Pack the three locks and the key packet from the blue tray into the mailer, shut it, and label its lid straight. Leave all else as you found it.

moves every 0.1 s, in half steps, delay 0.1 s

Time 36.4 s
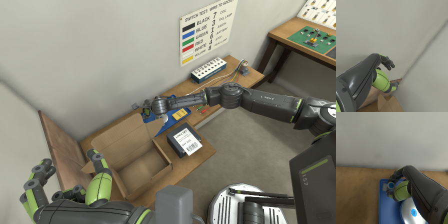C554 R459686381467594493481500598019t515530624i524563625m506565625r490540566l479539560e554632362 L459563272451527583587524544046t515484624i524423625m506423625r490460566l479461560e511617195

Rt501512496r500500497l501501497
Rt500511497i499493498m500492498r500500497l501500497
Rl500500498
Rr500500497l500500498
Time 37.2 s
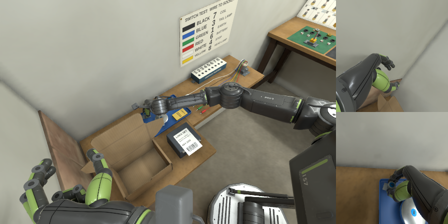C554 R459686381467594493481500598015t516533623i523562624m507564625r491540559l479539553e554632362 L459563272451527583587524544046t515484624i524423625m506423625r490460566l479461560e511617195

R502456500
R507432496r499501499l500501499
R521428487499496502500
R542446469498492507500
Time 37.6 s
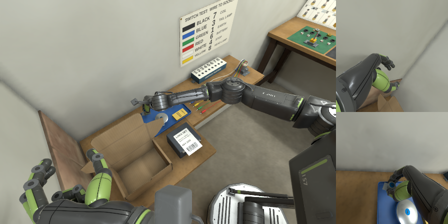C554 R460676381467594493481500598015t516533623i523562624m507564625r490541557l479541552e555627366 L459563272451527583587524544046t515484624i524423625m506423625r490460566l479461560e511617195

R558466453496488509500m499492496r500501499e577490578
R570478442494484510500e582494575
R575486436494484510500e584502566
R578488433495482512500e582502558
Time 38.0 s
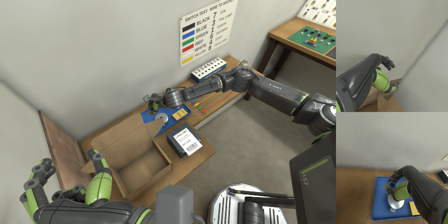C554 R472666371461591488473501596015t516533624i523562624m506564625r490542556l478541551e567624379 L459562272451527583587524544046t515484624i524423625m506423625r490460566l479461560e511617195

R574486432495482512500
R572488431494482510500 L495504497
R563488429496478507500
R554488425498474507500
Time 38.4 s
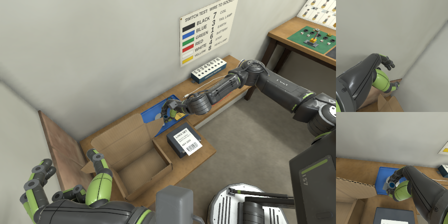C554 R490662357454586479461501592015t516533624i523562624m506564625r490542556l478541551e580625387 L459562272451527583587524544046t515484624i524423625m506423625r490460566l479461560e511618195

R539490423499470504500e537494518
R522492421500468500500e521492511
R499494420503468497500e498494500
R475498424505472497500e474494486
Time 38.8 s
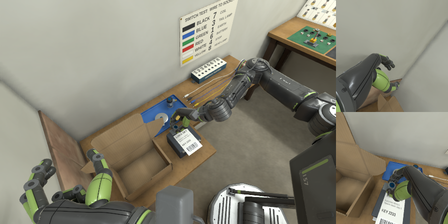C554 R499659340456585469442500582015t516533624i523562624m506564625r490542556l478541551e583624389 L459562272451527583587524544046t515484624i524423625m506423625r490460566l479461560e511618194

R451500428507478494500e457496476
R429502431506480492500e443494462
R415504432508484492500e437488454
R414504435510486491500
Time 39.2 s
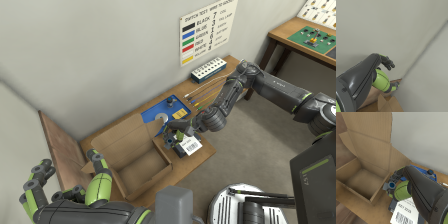C554 R491658324466588466428499569015t516533624i523562624m506564625r490542556l478541551e570623381 L459563272451527583587524544046t515484624i524423625m506423625r490460566l479461560e511617194

R414504435508486492500
R414504437508486492500t499512496i500495499
R420512441509486494500
R430524449507488496500
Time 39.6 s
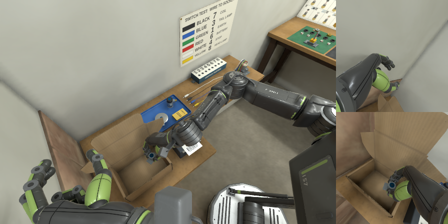C554 R473659309476592469421500561015t515533624i523562624m506564625r490542556l478541551e553622364 L459563272451527583587524544046t515484624i524423625m506423625r490460566l479461560e511618195

R448542465505494497500e481510465
R466558478503496497500e491516482
R481570490e502528500
R491578498e509538510
